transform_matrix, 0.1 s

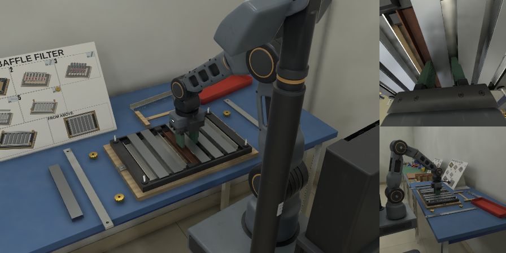R 400 40 28, -1 0 -100, -9 -100 0, 36. Base. Camera -434 637 766, 67 -49 -56, -58 -81 1
matrix: 0.996 -0.089 -0.007 0.400 -0.089 -0.996 -0.002 0.040 -0.007 0.002 -1.000 0.028; gripper: 0.036
base: 0.000 0.000 0.000

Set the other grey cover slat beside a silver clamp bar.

matrix: 0.996 -0.089 -0.006 0.400 -0.089 -0.996 -0.002 0.040 -0.006 0.002 -1.000 0.028; gripper: 0.000
